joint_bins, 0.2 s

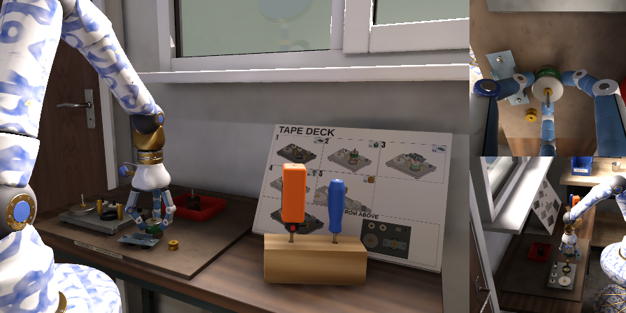R joints -40 18 -10 121 5 41 33, 384 195 49, 0 0 -100, 99 -12 0, 40, tips 0 -28 147, 24 14 147, -24 14 147. Torso joints 373. Base. Camera 45 -561 377, 60 77 -20, 79 -62 -1

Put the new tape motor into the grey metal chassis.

128 128 128 128 128 128 128 40 128 134 125 119 123 124 137 123 124 128 128 128 128
